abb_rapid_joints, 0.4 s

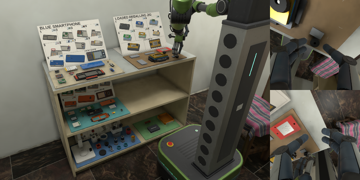R joints 12 11 77 39 -79 100, 554 -250 880, 1 0 -100, -44 -90 0, 32, tips 0 -25 145, 12 24 147, -12 24 147. L joints -40 12 64 25 -44 137, 434 -119 806, -1 4 -100, 35 -94 -4, 39, tips 0 28 145, 12 -28 147, -12 -28 146. Torso joints 772. Base. Camera -633 920 1365, 73 -45 -52, -53 -85 0
T_ROB_R: MoveAbsJ [11.7,10.8,77.5,39.3,-79.1,99.7], vmax, fine, tool0;
T_ROB_R: g_MoveTo 31.6;
T_ROB_R: Set_thumb [0.0,-24.8,144.9];
T_ROB_R: Set_index [11.5,24.1,146.6];
T_ROB_R: Set_middle [-11.5,23.7,146.7];
T_ROB_L: MoveAbsJ [-40.4,11.5,64.0,25.4,-44.4,137.3], vmax, fine, tool0;
T_ROB_L: g_MoveTo 38.7;
T_ROB_L: Set_thumb [0.0,28.2,145.5];
T_ROB_L: Set_index [11.5,-27.5,146.6];
T_ROB_L: Set_middle [-11.5,-27.6,146.3];
Set_torso [772.4];
Set_base [0.0,0.0,0.0];

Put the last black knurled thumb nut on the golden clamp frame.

T_ROB_R: g_MoveTo 32.2;
T_ROB_R: Set_thumb [0.0,-25.6,144.8];
T_ROB_R: Set_index [11.5,24.6,146.5];
T_ROB_L: MoveAbsJ [-40.2,12.9,59.0,27.4,-41.5,134.2], vmax, fine, tool0;
T_ROB_L: g_MoveTo 38.6;
T_ROB_L: Set_thumb [0.0,28.1,145.1];
T_ROB_L: Set_index [11.5,-27.5,146.7];
T_ROB_L: Set_middle [-11.5,-27.8,146.4];
